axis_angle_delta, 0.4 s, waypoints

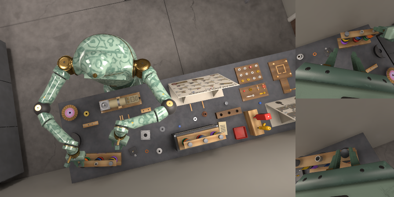R 734 -148 185, 71 8 -70, 10 -100 -1, 26. L 588 104 281, 61 -21 -76, -33 -94 0, 43. Base. Camera 418 282 1405, -12 0 -99, -4 100 1

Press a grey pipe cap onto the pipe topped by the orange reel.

right position: 0.4 0.1 -0.6; rotation: -0.14 0.99 0.01 7.3; gripper: 1.6
left position: 0.0 0.0 0.0; rotation: -0.01 0.99 -0.12 0.6
base: 0.0 0.0 0.0
